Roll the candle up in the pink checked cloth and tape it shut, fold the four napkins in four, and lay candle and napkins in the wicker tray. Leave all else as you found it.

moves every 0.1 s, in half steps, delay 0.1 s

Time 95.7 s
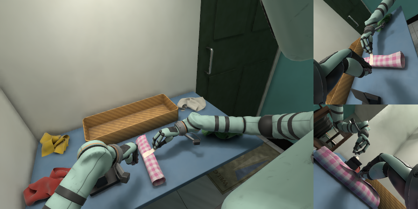C534 R488631368431566470439425474000t513534606i517541605m503538605e601615371 L470621344508599515458517411000t512467604i518460605m503459605e431597250

hold
hold
hold
hold
hold
hold
hold
hold
hold
hold
Lt501496499
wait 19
Lt500497499
hold
hold
hold
hold
hold
hold
L503498503503500500500
L504498507
L507500510503500500500
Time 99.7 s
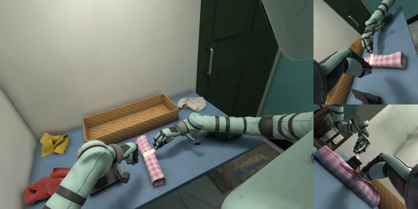C534 R488632368431566470439425474000t513534606i517541605m503538606e601615370 L470621344508598516458518411000t512466604i518460605m503459605e432598250

L507502513504502499500
L505502514506502497500
R501498499 L507502516506502497500
L508502514504502499500
L508502514504502499500
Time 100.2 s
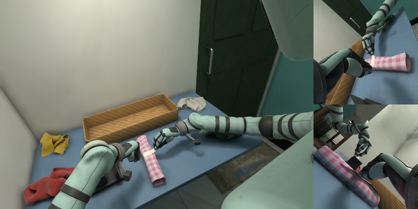C534 R488632368431566470439425474000t513534606i517541605m503538606e601615370 L471623348510598520457522412000t512466604i518460605m503459605e433601253

L508504514504502499500
L508504514504502499500
L508504514506502497500
L507506513
L507506513504502499500
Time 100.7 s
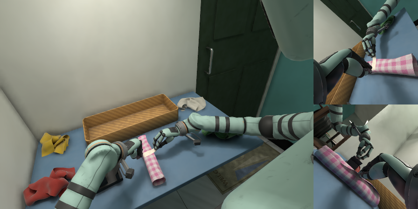C534 R488632368431566470439425474000t513534606i517541605m503538606e601615370 L473624353512597523456526414000t512466604i518460605m503459605e435604256

L507506513504502499500
L507506513504502499500
L507506513506502497500
L508508511506502497500
L508508511504502499500
